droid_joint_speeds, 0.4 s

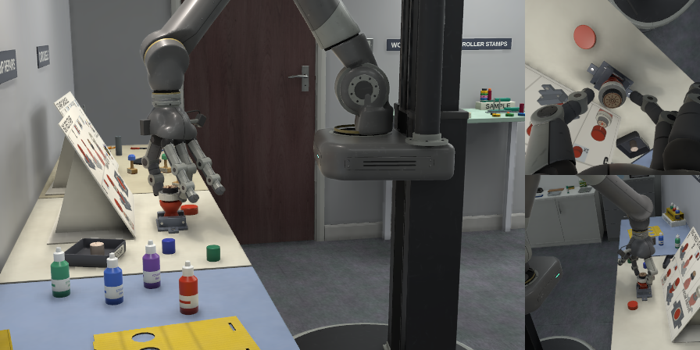R joints 3 24 31 116 -30 51 -109, 488 192 81, -1 1 -100, -69 72 2, 62, tips 0 -44 176, 30 124 157, 0 41 178, -30 116 165. Torso joints 580. Camera 297 1642 399, 0 -98 -20, -100 0 -1

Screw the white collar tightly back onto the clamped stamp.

[-0.01, 0.00, -0.01, 0.00, 0.00, 0.00, 0.00, 0.73, 0.000, 0.032, 0.000, 0.000, 0.000, 0.000, 0.000, -0.030, 0.000, 0.000, 0.008, -0.008, 0.000]
